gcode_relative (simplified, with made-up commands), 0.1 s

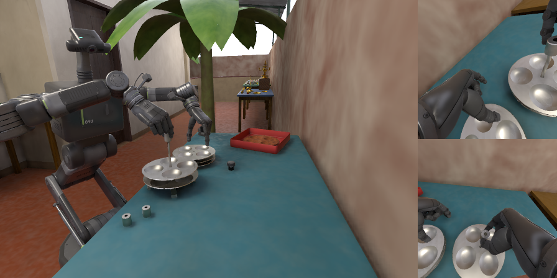R 591 -4 200, 0 42 -91, 100 0 0, 8, tips 15 30 124, 15 62 125, 7 45 63, -10 43 56, -22 42 51. L 591 158 132, -1 -21 -98, -100 1 1, 56, tips 15 2 125, 15 -95 126, 6 -44 74, -10 -40 66, -21 -40 59. Base. Camera 1155 -502 407, -58 76 -30, 80 60 -3

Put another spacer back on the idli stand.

T1 G91 G1 X0.6 Y-0.2 Z-17.6 A0.0 B0.0 C0.0 S0.0
T2 G91 G1 X-5.1 Y16.2 Z-3.4 A0.0 B0.0 C-1.3 S56.3
